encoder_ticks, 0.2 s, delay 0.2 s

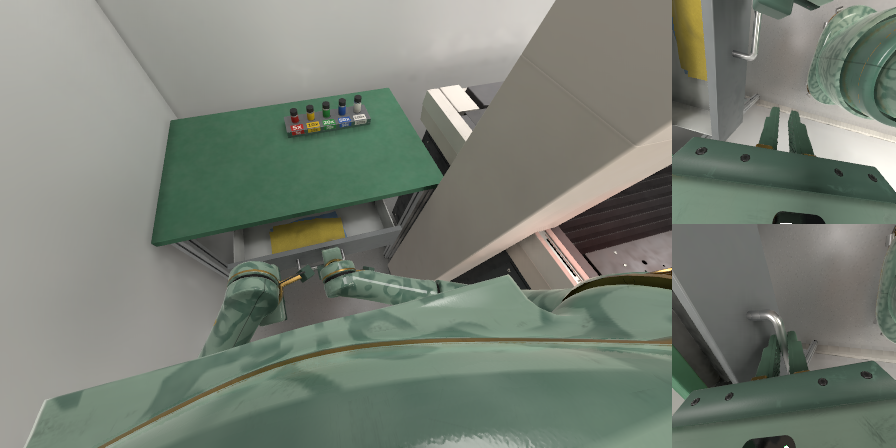R joints 15 17 -64 98 13 -88 4, 353 -56 683, 49 0 -87, -87 0 -49, 12. L joints -3 10 -41 127 47 -137 2, 265 93 785, 14 0 -99, -99 0 -14, 14. Torso joints 335. Base. Camera 129 -16 1353, 46 -12 -88, -24 -97 0
2215,2241,1320,3162,2198,1048,2090,12,2013,2163,1586,3495,2582,493,2068,14,335,0,0,2048

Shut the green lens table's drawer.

2244,2235,1299,3110,2100,1116,2123,9,2013,2162,1586,3495,2582,493,2067,14,335,0,0,2048
